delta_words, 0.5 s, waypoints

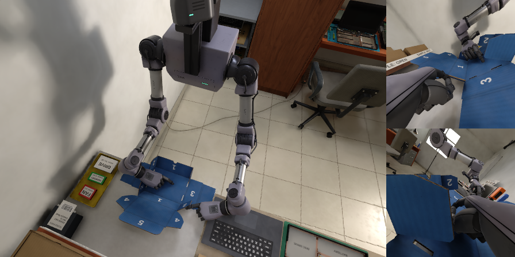R -156 1110 364, 28 96 -9, 91 -29 -31, 0, tips 33 78 94, 26 110 121, 5 40 64, -11 37 59, -27 36 54. L 44 1069 212, -42 91 -4, 90 42 7, 0, tips 32 -78 95, 26 -110 121, 5 -40 64, -11 -37 59, -27 -36 55. Base. Camera 1921, 1 84 54, 100 -1 0

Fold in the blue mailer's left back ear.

R left 2 down 7 away 4 tipaway 1 tipleft 2t500500501i498484504m500500500r500500500l500500500 L left 56 down 2 away 42 ccw 5 tipleft 1t500500500i500498499m500500500r500500500l500500501 B500500500
